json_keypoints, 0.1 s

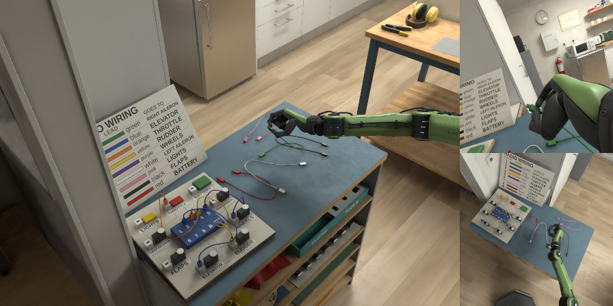R 587 -610 1020, 87 3 -49, 17 -95 25, 2, tips 17 34 107, 19 57 108, 7 45 63, -11 42 57. Base. Camera 829 540 1941, -7 -75 -66, -99 12 -4
{"arm": {"points": [483.0, -613.3, 1078.9, 585.4, -599.2, 1016.9, 589.3, -620.5, 1022.5], "thumb": [17.3, 33.7, 106.5], "index": [18.5, 57.5, 108.1], "middle": [6.5, 44.6, 63.2], "ring": [-10.5, 42.3, 56.7]}, "base": [0.0, 0.0, 0.000]}

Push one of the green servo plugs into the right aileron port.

{"arm": {"points": [465.9, -622.3, 1104.1, 573.6, -613.7, 1050.9, 575.0, -633.4, 1054.2], "thumb": [17.8, 38.1, 104.6], "index": [19.1, 53.3, 105.7], "middle": [6.5, 44.6, 63.1], "ring": [-10.5, 42.4, 56.6]}, "base": [-0.1, 0.0, 0.001]}
